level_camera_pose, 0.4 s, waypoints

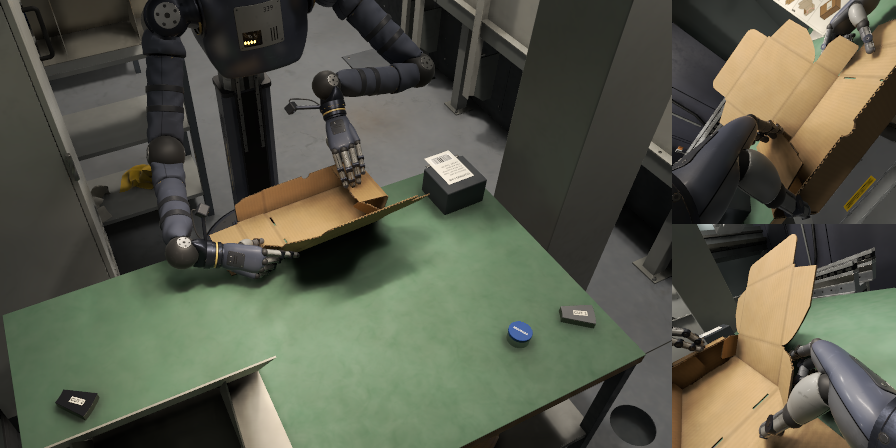R -144 1116 1015, 59 50 64, 79 -19 -58, 66, tips 15 -8 124, 15 102 125, 6 43 74, -9 40 66, -21 39 59. L 15 1069 1233, 21 96 -20, -16 23 96, 96, tips 15 12 123, 21 -106 124, 4 -106 126, -12 -107 122, -28 -104 102. Base. Camera 1150, 0 71 70, 100 0 0
R464779504559550564579481442066t500500500i500500500m500500500r500500500l500500500 L504767558521596480484523596096t500500500i500500500m500500500r500500500l500500500 B500500500

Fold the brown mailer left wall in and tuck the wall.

R464782504561548563579472445066i499500500 L504768558521596482483522596096t500501500i499502501m500503500
